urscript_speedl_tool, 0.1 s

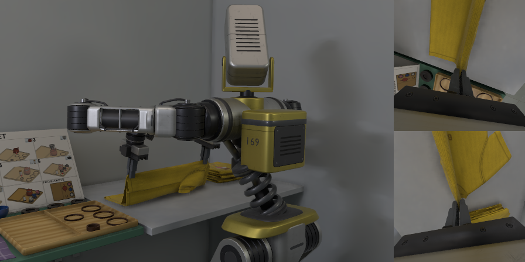R 35 309 1667, -14 98 14, -70 -20 69, 5. L -235 311 1392, -14 98 14, 70 20 -69, 4. Base. Camera 432, 0 11 99, 100 -1 0

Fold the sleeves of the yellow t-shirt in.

speedl(in_tool([-0.001, -0.067, 0.039, -0.21, 0.01, 0.00]), a=5) # right
rq_move(241) # right
speedl(in_tool([0.004, 0.069, 0.041, 0.20, -0.02, 0.00]), a=5) # left
rq_move(255) # left
set_base([0.000, 0.000, 0.00])
